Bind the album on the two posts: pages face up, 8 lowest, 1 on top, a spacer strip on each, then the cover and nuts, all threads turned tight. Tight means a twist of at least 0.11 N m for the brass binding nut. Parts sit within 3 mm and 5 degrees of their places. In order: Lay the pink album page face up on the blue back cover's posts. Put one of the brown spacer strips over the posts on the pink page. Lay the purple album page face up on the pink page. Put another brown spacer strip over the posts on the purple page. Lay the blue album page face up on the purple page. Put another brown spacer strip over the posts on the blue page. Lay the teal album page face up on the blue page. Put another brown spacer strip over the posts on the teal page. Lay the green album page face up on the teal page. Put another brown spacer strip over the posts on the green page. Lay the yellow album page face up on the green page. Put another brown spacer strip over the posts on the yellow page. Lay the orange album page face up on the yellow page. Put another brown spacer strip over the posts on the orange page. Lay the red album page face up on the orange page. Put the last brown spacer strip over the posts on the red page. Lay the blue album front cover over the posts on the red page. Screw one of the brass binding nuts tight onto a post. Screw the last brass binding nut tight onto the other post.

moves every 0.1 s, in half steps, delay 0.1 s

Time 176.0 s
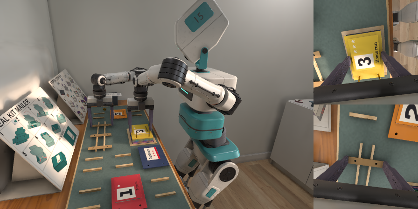C520 R425623488500600500597500524105e472560546 L482617466500600500597500524094e514527402

hold
L498490498
L493478493
L476462474
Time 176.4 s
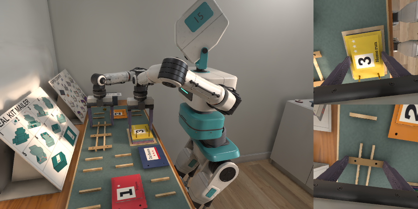C520 R425623488500600500597500524105e472560546 L482616466500600500597500524094e514527402

R500498500 L459452453500500500523
R502490498 L439462434
R511478496 L425480420
R532456491 L420494413
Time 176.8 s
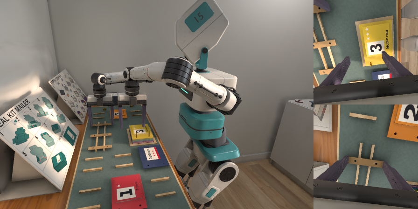C520 R425621488500600500597500524105e472559546 L471607454500600501597500524109e517527397

R557438482 L419500411
R585438475500500498500 L418500413498500502500
R604454469 L418500413
R612476469 L427502422
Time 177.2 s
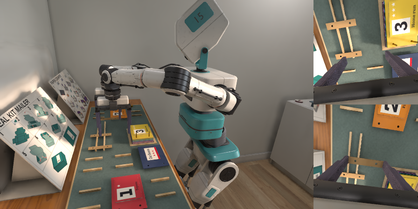C520 R440609483499600500597501524105e473554550 L453607435501600501597499524117e516532394

R614494467 L439502436
R617502465 L458500459
R615504465 L479500479
R602504469 L491500493
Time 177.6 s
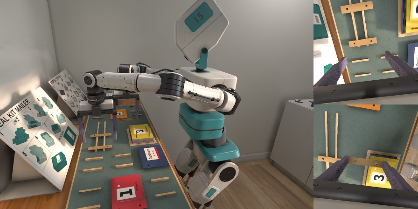C520 R465607476499600500597501524105e473552550 L442607423501600501597499524117e512537396

R585504475
R555504482
R528502492
R510500498
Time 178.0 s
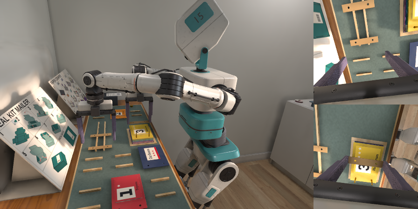C520 R480608471500600500597500524105e473552545 L441607422500600500597500524117e512538397

hold
hold
hold
hold
R501502492
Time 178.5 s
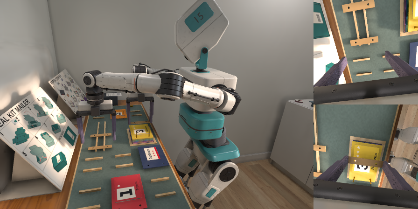C520 R481608471500600500597500524105e473552545 L441607422500600500597500524117e512538397

R505502481
R510502459
R516500436
R519502426
